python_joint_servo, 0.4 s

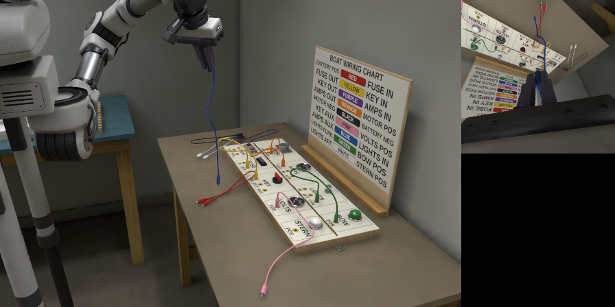R joints -71 118 48 115 -110 -115 -98, 603 62 466, 30 29 -91, -71 71 0, 11. Torso joints 654. Base. Camera 351 -925 700, 27 86 -43, 95 -30 -1
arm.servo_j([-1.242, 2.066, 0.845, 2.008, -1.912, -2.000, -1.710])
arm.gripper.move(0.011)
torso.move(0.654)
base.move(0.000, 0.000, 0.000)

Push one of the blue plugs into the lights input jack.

arm.gripper.move(0.000)
